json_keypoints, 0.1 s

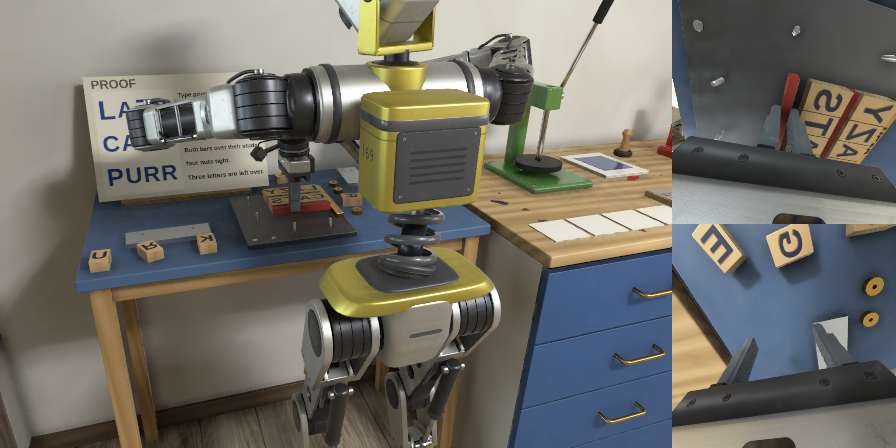R 469 -190 77, 0 0 -100, 8 100 0, 74. L 314 110 39, 0 0 -100, 100 0 0, 11. Base. Camera -779 378 490, 87 -29 -41, -32 -95 1
{"right": {"points": [468.9, -189.7, 196.8, 465.0, -236.3, 76.7, 472.3, -142.8, 76.9]}, "left": {"points": [313.6, 109.3, 159.0, 329.1, 109.8, 39.0, 298.3, 109.8, 39.0]}, "base": [0.0, 0.0, 0.000]}

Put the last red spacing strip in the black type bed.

{"right": {"points": [469.1, -189.7, 197.1, 465.2, -236.3, 77.0, 472.6, -142.8, 77.2]}, "left": {"points": [313.2, 107.4, 152.0, 323.9, 107.7, 32.0, 302.9, 107.7, 31.9]}, "base": [-0.1, 0.0, 0.000]}
